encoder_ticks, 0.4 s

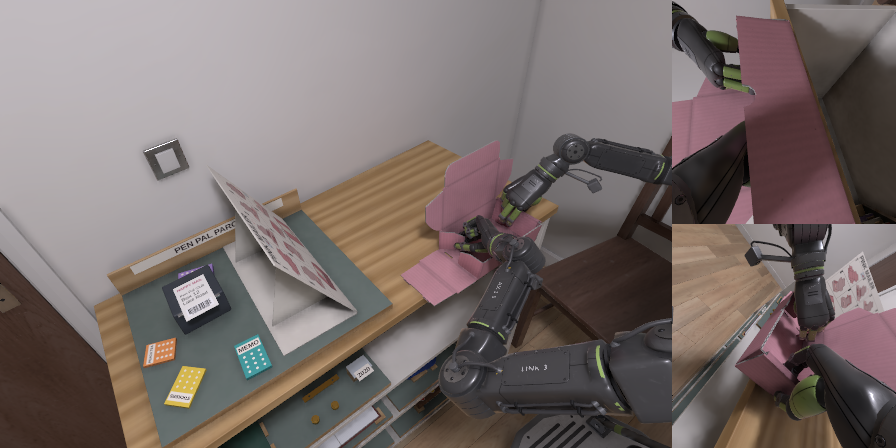R joints 56 35 -54 90 81 -68 -54, 529 -93 32, 27 3 -96, -1 100 2, 13, tips 14 37 123, 23 65 124, 6 65 123, -10 42 58, -21 40 55. L joints 42 30 -63 112 -4 -66 -1, 547 82 30, 72 39 -58, -52 85 -7, 0, tips 15 -41 125, 23 -54 125, 7 -53 125, -10 -43 56, -22 -41 51. Torso joints 384. Base. Camera 29 669 785, 68 -32 -66, -51 -85 -12
2686,2441,1437,3075,2974,1280,1436,13,14,37,123,23,65,124,6,65,123,-10,42,58,-21,40,55,2526,2388,1326,3324,2002,1303,2035,0,15,-41,125,23,-54,125,7,-53,125,-10,-43,56,-22,-41,51,384,0,0,2048

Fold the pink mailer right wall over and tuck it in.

2692,2441,1436,3084,2978,1267,1451,14,14,35,123,23,66,124,6,66,123,-10,42,58,-21,40,54,2526,2386,1325,3321,2005,1299,2034,0,20,-64,114,21,-44,121,6,-45,121,-10,-43,56,-21,-41,51,384,0,0,2048
